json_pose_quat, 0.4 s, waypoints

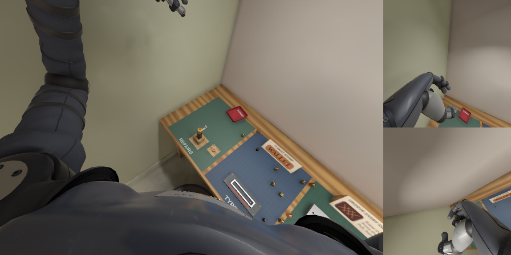R 499 -333 665, 62 78 -10, 49 -48 -73, 21, tips 16 20 107, 17 68 108, 6 44 75, -10 40 66, -21 39 59. L 502 116 626, 15 -68 -72, -98 -3 -18, 41, tips 15 -19 125, 24 -75 126, 6 -74 125, -10 -41 66, -21 -39 60. Base. Head 12 60. Camera 116 14 734, 49 10 -86, 21 -98 0
{"right": {"position": [0.499, -0.333, 0.665], "rotation": [0.509, -0.741, -0.028, -0.437], "gripper": 0.021, "thumb": [0.016, 0.020, 0.107], "index": [0.017, 0.068, 0.108], "middle": [0.006, 0.044, 0.075], "ring": [-0.010, 0.040, 0.066], "little": [-0.021, 0.039, 0.059]}, "left": {"position": [0.502, 0.116, 0.626], "rotation": [0.197, 0.642, -0.668, 0.321], "gripper": 0.041, "thumb": [0.015, -0.019, 0.125], "index": [0.024, -0.075, 0.126], "middle": [0.006, -0.074, 0.125], "ring": [-0.010, -0.041, 0.066], "little": [-0.021, -0.039, 0.060]}, "base": [0.000, 0.000, 0.000], "head": [0.207, 1.042]}

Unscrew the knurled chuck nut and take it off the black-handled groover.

{"right": {"position": [0.517, -0.274, 0.606], "rotation": [0.682, -0.673, 0.138, -0.249], "gripper": 0.015, "thumb": [0.017, 0.025, 0.106], "index": [0.017, 0.066, 0.108], "middle": [0.006, 0.044, 0.074], "ring": [-0.009, 0.040, 0.066], "little": [-0.021, 0.038, 0.059]}, "left": {"position": [0.508, 0.095, 0.571], "rotation": [0.000, 0.599, -0.775, 0.201], "gripper": 0.029, "thumb": [0.015, -0.024, 0.124], "index": [0.024, -0.070, 0.125], "middle": [0.006, -0.070, 0.125], "ring": [-0.010, -0.041, 0.065], "little": [-0.021, -0.039, 0.059]}}
